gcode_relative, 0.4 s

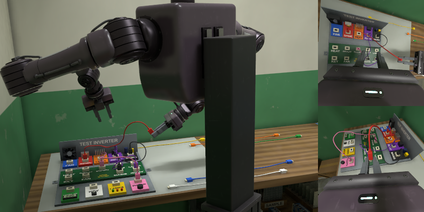R 342 -151 1003, 53 64 -56, 76 -65 -2, 11. L 472 -3 1092, 25 -46 -85, -58 -78 25, 34. Base. Camera -612 840 1442, 66 -71 -23, -74 -67 -5

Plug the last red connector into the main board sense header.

T1 G91 G1 X4.0 Y2.2 Z4.9 A1.2 B-2.7 C0.8 S0.0
T2 G91 G1 X-88.1 Y-29.2 Z8.0 A-7.3 B5.1 C-2.0 S33.7
